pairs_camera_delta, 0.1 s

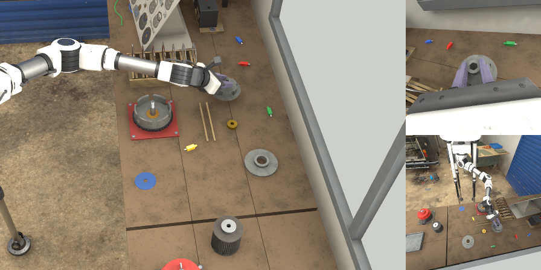R 78 -182 1933, 64 2 76, 56 67 -49, 27. Base. Camera 2274, 6 -63 -78

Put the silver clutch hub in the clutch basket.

position x=-48 y=-15 z=-31 rotation rx=-0.7 ry=+3.0 rz=+3.3 grip=-11 | base forward=+0 left=+0 turn_left=+0.0
